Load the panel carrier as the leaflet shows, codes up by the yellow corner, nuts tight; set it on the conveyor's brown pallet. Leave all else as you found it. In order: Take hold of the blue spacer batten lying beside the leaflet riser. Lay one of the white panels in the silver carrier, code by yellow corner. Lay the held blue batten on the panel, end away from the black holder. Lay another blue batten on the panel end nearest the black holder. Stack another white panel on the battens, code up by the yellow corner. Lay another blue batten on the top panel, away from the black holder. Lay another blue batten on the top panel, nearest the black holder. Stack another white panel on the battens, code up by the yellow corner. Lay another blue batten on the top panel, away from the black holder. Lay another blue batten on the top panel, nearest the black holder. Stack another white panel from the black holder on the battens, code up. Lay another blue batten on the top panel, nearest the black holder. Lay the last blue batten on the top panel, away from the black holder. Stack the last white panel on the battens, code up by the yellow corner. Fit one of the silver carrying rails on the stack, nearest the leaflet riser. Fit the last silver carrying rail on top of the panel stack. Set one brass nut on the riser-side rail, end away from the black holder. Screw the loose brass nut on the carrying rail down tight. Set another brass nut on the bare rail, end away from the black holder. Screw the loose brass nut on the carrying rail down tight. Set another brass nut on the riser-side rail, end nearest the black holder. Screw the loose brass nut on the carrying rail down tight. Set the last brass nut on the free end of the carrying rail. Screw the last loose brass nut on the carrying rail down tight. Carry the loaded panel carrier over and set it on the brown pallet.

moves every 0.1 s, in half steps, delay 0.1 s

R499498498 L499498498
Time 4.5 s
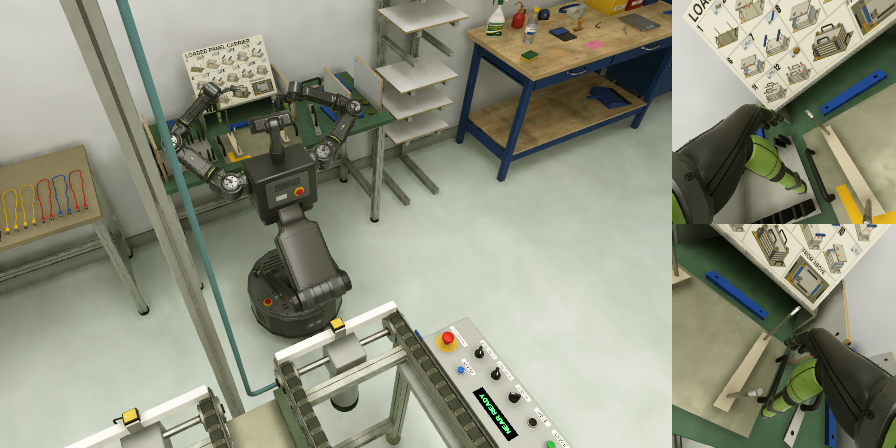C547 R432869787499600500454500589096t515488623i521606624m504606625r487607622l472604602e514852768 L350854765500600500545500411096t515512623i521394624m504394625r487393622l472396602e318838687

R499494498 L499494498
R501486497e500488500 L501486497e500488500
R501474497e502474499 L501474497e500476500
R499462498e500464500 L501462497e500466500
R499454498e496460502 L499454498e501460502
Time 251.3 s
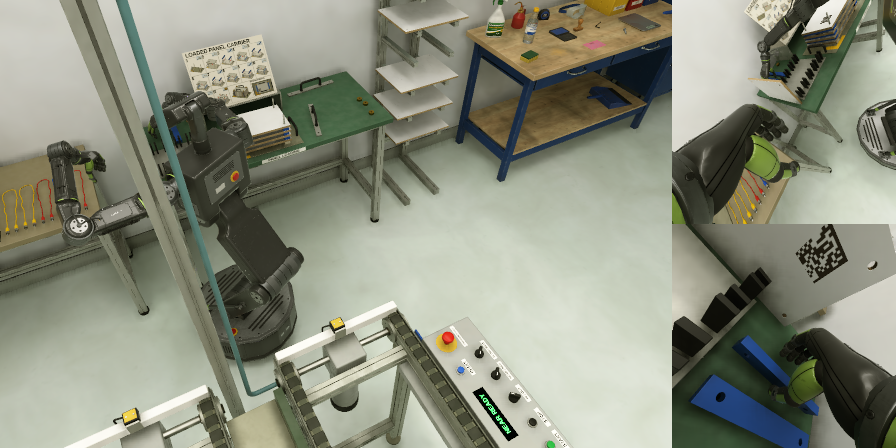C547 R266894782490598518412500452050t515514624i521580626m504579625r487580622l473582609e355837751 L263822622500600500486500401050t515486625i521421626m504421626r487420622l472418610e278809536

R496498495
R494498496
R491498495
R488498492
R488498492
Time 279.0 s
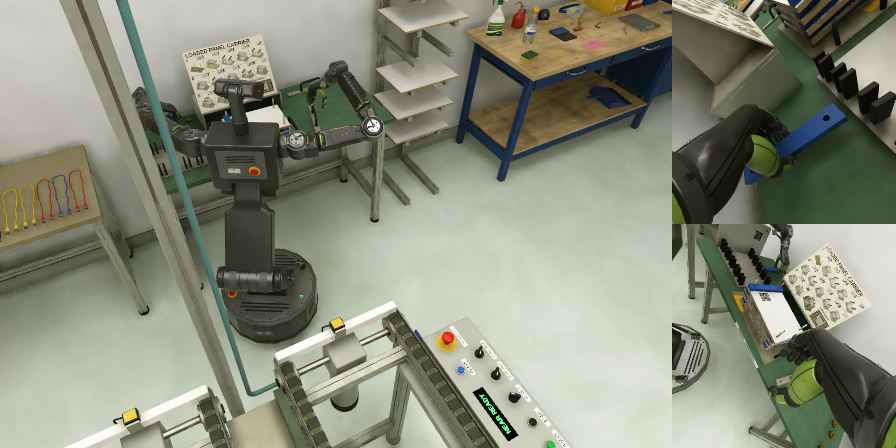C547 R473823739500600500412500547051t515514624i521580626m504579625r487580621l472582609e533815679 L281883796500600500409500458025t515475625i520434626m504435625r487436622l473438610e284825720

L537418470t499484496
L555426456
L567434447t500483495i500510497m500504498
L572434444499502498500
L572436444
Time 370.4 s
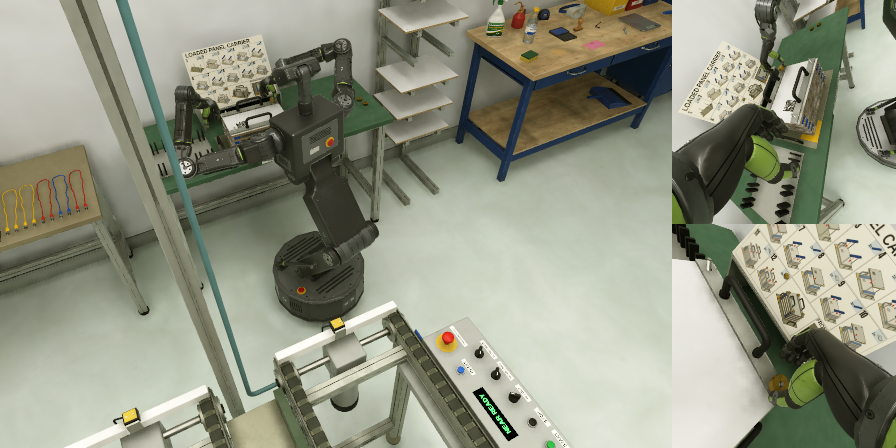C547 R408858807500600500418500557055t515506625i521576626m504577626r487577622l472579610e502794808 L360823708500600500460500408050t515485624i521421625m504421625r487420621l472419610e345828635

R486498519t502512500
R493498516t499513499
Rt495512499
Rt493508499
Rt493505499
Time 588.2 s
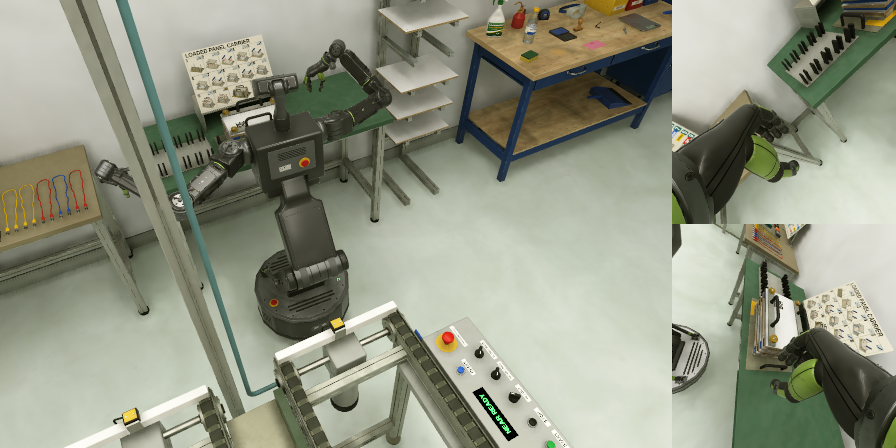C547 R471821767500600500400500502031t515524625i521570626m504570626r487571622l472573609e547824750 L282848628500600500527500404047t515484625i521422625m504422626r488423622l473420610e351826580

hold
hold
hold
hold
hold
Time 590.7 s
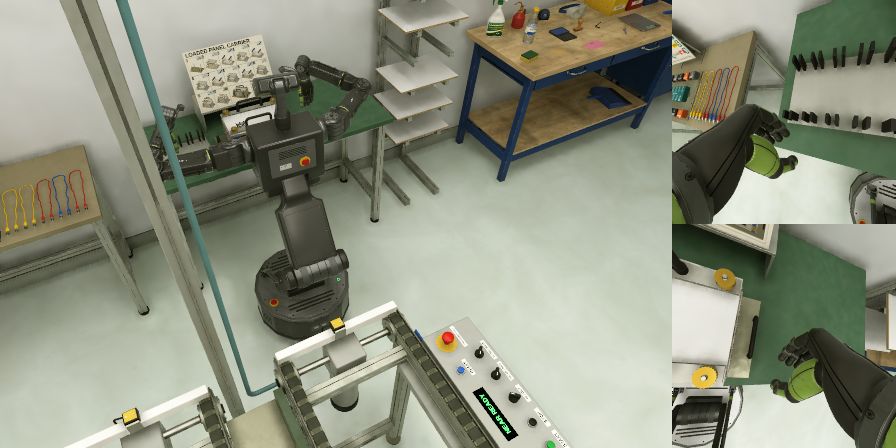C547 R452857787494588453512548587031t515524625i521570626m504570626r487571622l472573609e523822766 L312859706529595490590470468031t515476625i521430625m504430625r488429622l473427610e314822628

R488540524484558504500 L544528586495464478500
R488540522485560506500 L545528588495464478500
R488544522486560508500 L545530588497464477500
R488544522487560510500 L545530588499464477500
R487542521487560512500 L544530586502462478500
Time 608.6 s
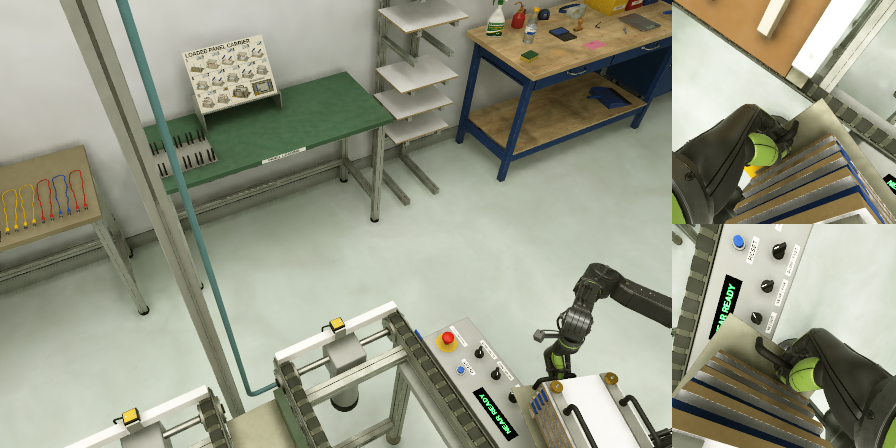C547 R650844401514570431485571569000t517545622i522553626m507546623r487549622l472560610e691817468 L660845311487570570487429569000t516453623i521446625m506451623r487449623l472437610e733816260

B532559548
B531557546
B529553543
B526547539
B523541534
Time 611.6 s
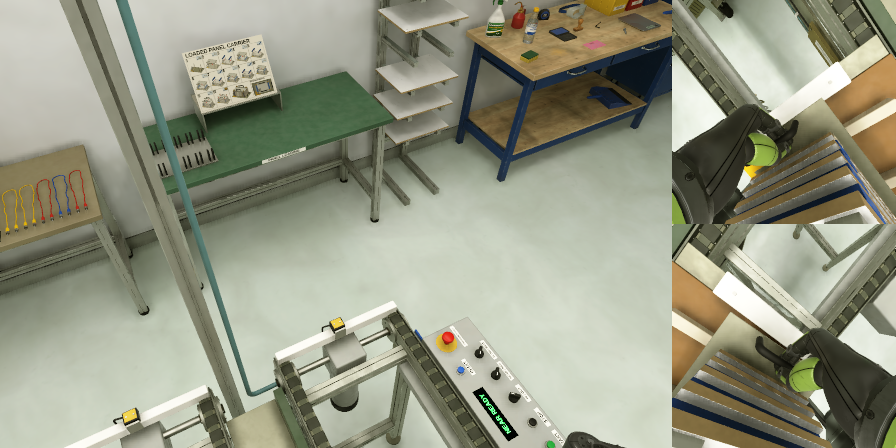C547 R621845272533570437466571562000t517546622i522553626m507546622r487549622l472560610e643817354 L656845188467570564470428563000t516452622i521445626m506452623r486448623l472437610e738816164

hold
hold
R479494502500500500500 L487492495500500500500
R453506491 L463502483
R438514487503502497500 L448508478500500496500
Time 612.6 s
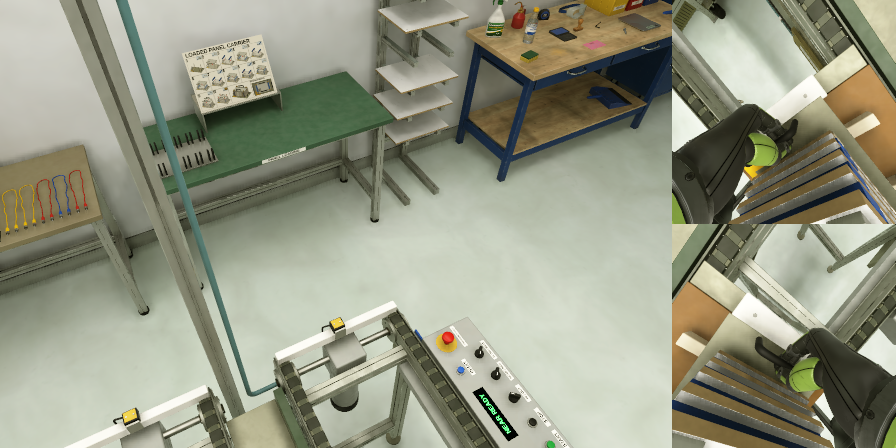C547 R603854266534569437468572561000t517546622i522553626m507546622r488550622l473561610e641821342 L638853183469569565470428562000t516452622i521445626m506452623r486448623l472437610e722818173

R500510506 L492506492
R505508507 L504510494
R505502507 L511508495
R506494508 L512500497
R506492508 L512494497
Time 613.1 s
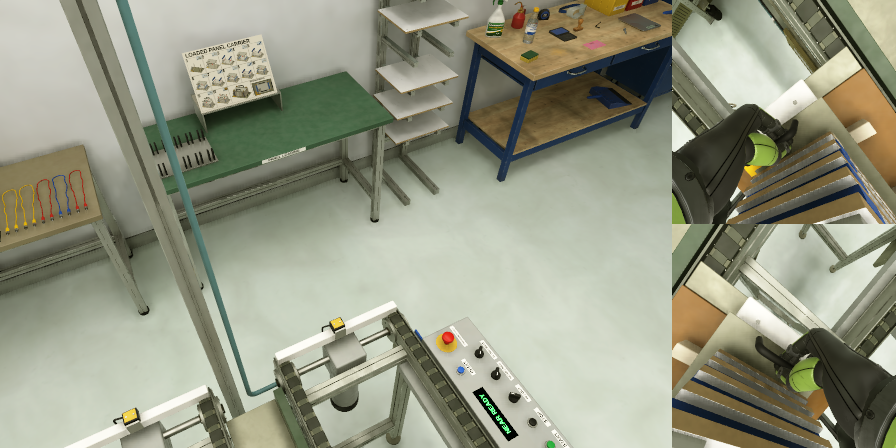C547 R602861266534569436468572561000t517546622i522553626m507546623r488550623l473561610e641824343 L635860182469569565470428563000t516452622i521445626m505452623r486448623l472437610e721821174

R506492508 L510492498
R506490508504500498500 L510492498
L510490498
L510488498
hold
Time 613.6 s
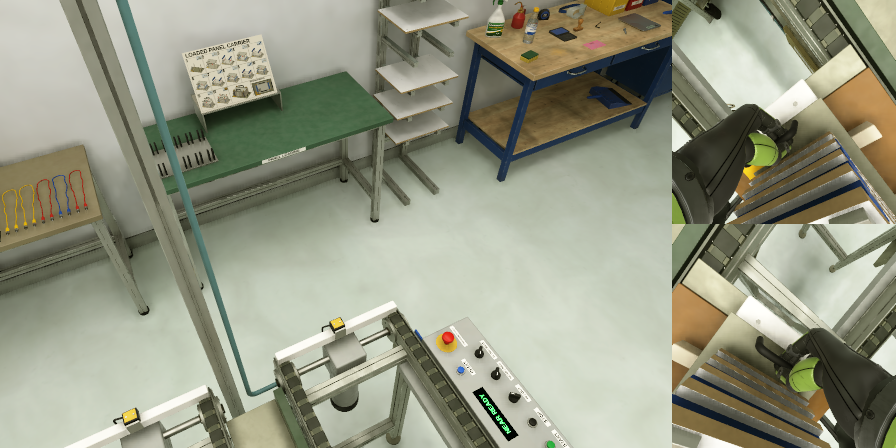C547 R602862266535569437468572562000t517546622i522553626m507546622r488548622l473560610e641824342 L635863182469569565470428562000t516452622i521445626m505452623r487449623l472438610e721822174

hold
R507502506t502519490i498486494m498496498r500497498l500498499 L508498503t502480490i499513495m500504498r501504498l501502499
Rt500501500i500499500m500499500r500499500l500501500 Lt501500500i500501500m500501500r500501500l500500501
Rt500498500i500502500m501503500r500503500l500503500 Lt500502500i500498500m500498500r500497500l500497500
Rt500496500i500504500m502505500r500505500l500504500 L505498502t499504500i499497500m500496500r500495500l500497500
Rt498490500i499511499m501509500r500515500l500508500 Lt498511500i500491499m500490500r499486499l500492499
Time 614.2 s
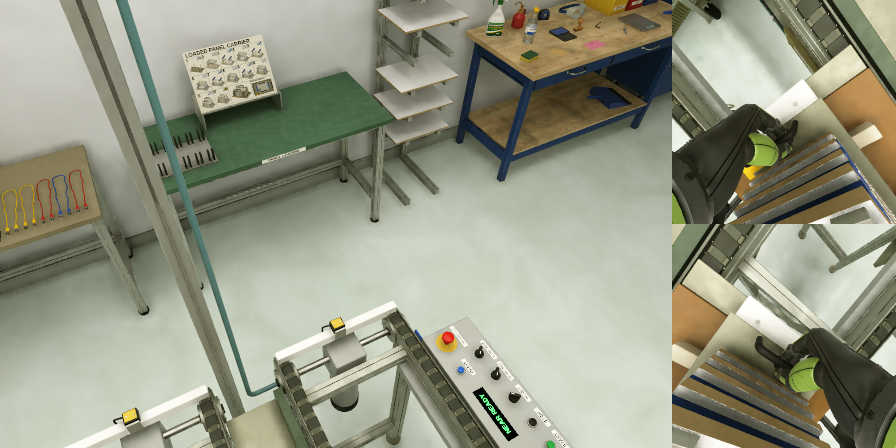C547 R602862266534569437468572562000t518544623i523556626m507547622r488550622l473561610e641824341 L636863182469569565470428562000t517454623i522442626m506450624r487447623l472436610e720822174

R504502505t497483502i500517500m501518503r499523499l498511500 Lt498520501i500483498m500486501r501480498l500488499
Rt497484502i500513499m499514502r500516500l500508500 Lt499518502i499486499m499484502r501484499
Rt498489501i499506499m498512501r500508500l500505499 Lt500512501i499495499m499488501r501493499l501497500
Rm498508501 Lt500506501i499502501m499493501l500502500
Rm498506501 Lr500501500l500503500
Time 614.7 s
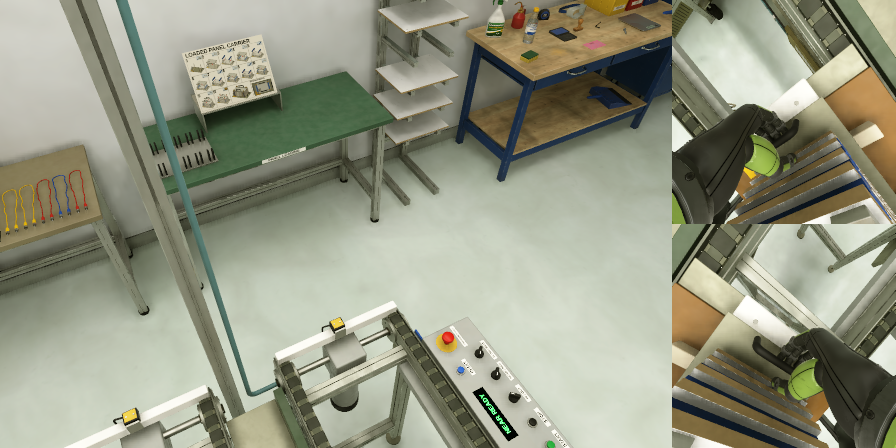C547 R603863266534570437469572563028t515525624i522571625m506566624r488571622l473573609e641825341 L636863182469570565469428563030t515475624i521427625m505431625r487428621l472425609e719822175

Rm498503501 Li500502500
Rt500499500
Lr500501500
hold
hold
R495482515 L510482487
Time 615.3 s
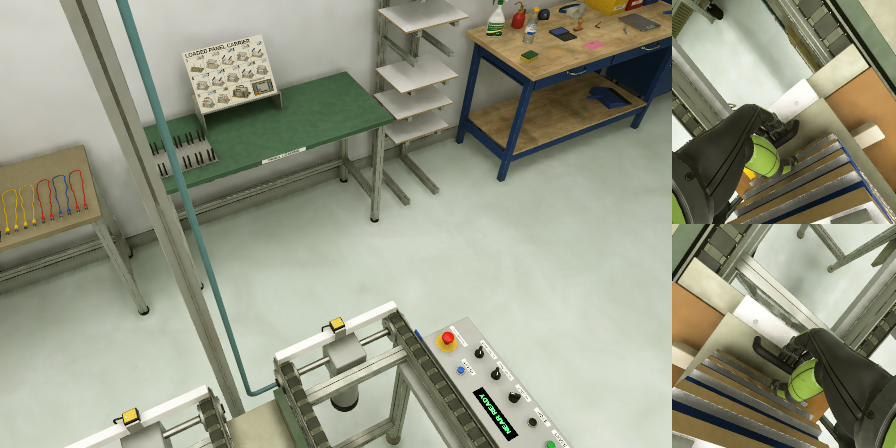C547 R603863266534570437469571563032t515524624i522571625m504570625r488571622l473573609e641825341 L636863182470570565469428563032t515477625i521430625m504430625r487429621l472427609e719822175

R488466529e500478511 L517466473e500494500
R488458535 L522458469e507474495
R494456533 L524460475e512470493
R507452534 L533450484500500500500e519474488
R522444537 L543444495e527478482
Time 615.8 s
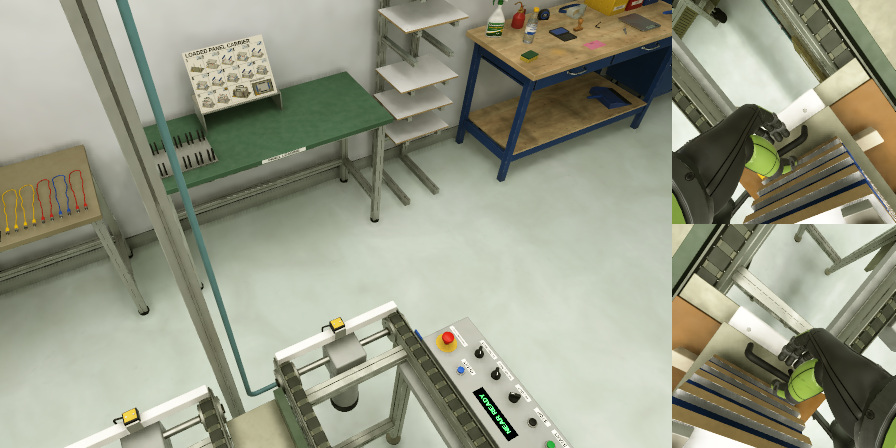C547 R600854274534570437469571563032t515524624i522571625m504570625r488571622l473573609e641819346 L640854176470570565469429563032t515477625i521430625m504430625r487429621l472427609e723817172

R534438540 L553438502
R538432540e512472539 L559434506
R538430540e518456543 L559432506
R536434541500500500500e519452540 L554434506e538462487
R532442535e518458534 L547444504e533456491
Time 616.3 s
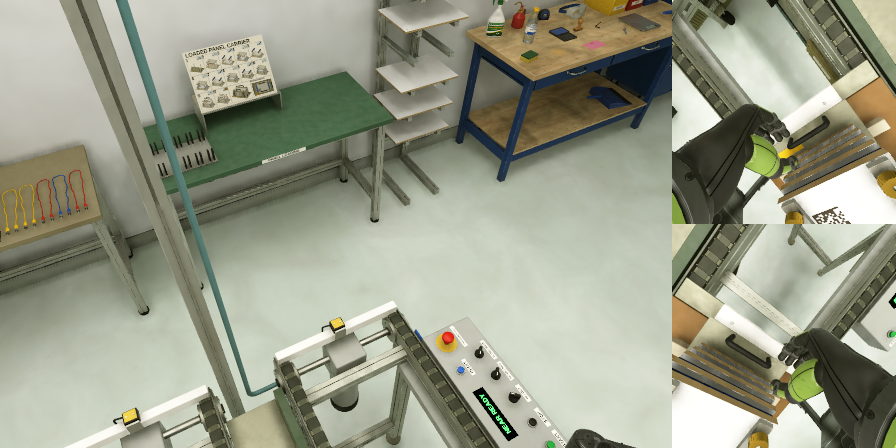C547 R609837285534570437469571563032t515524624i522571625m504570625r488571622l473573609e645810358 L655837176469570564469429563032t515477625i521430625m504430625r487429621l472427609e735810166

R527454528e514466524 L538456504e528464495
R515474515e509482511 L522476502e514480498
hold
L500498500
hold
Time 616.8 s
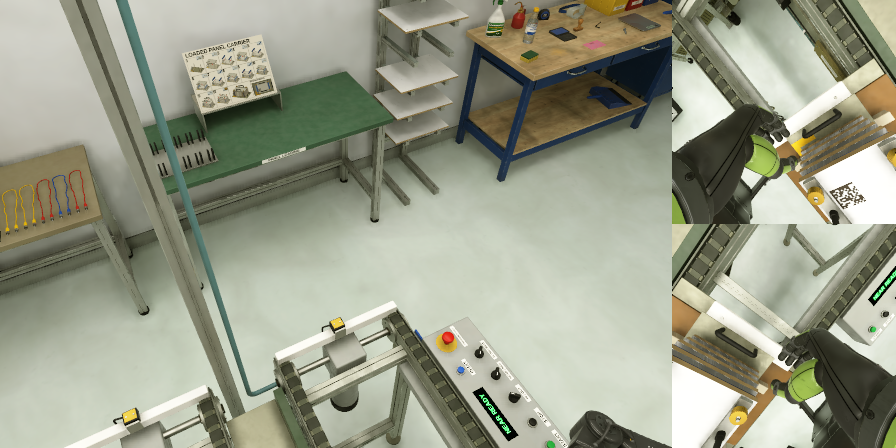C547 R613830289534570437469571563032t515524624i522571625m504570625r488571622l473573609e647805361 L661830177470570565469429563032t515477625i521430625m504430625r487429621l472427609e739805165

hold
hold
hold
hold
hold
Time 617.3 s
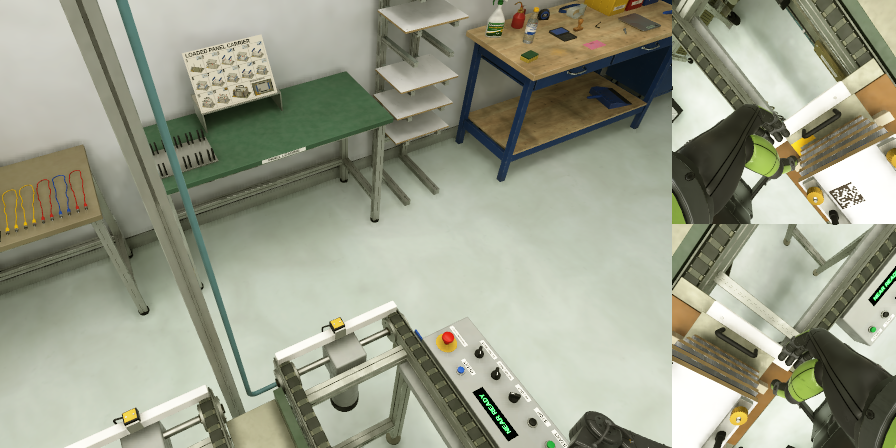C547 R613830289534570437469571563032t515524624i522571625m504570625r488571622l473573609e647805361 L661830177470570565469429563032t515477625i521430625m504430625r487429621l472427609e740805165

hold
R503498501
hold
hold
hold
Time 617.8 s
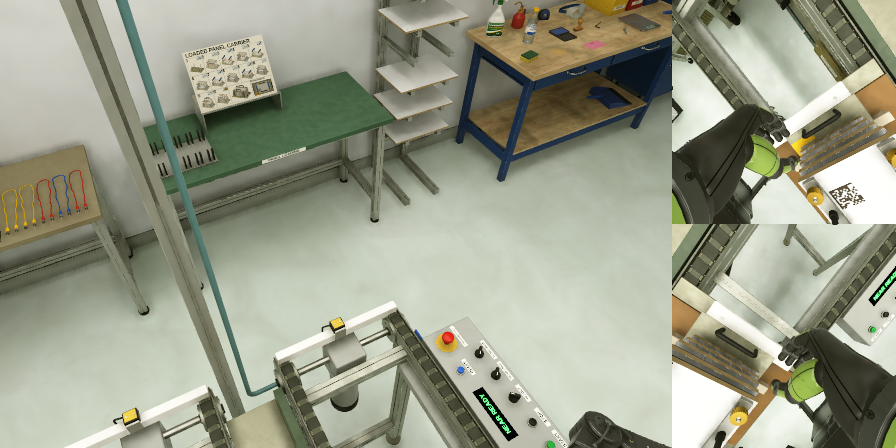C547 R613830289534570437469571563032t515524624i522571625m504570625r488571622l473573609e647805361 L661830177470570565469429563032t515477625i521430625m504430625r487429621l472427609e739805165

hold
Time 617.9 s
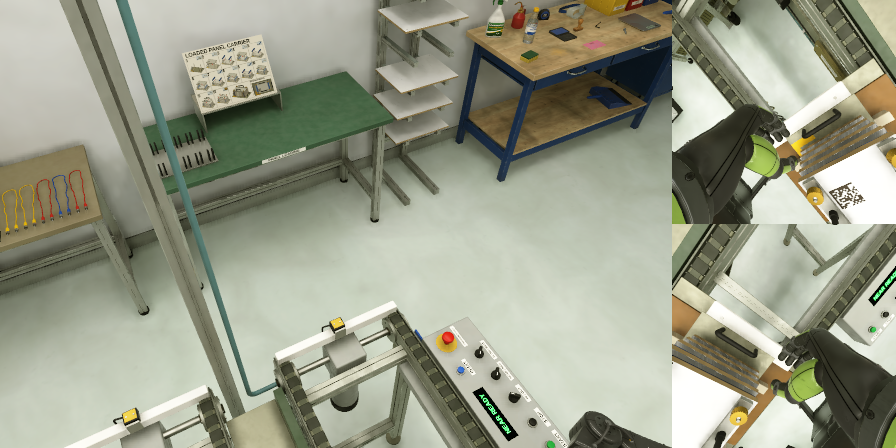C547 R613830289534570437469571563032t515524624i522571625m504570625r488571622l473573609e647805361 L661830177470570565469429563032t515477625i521430625m504430625r487429621l472427609e739805165

L503498501
done
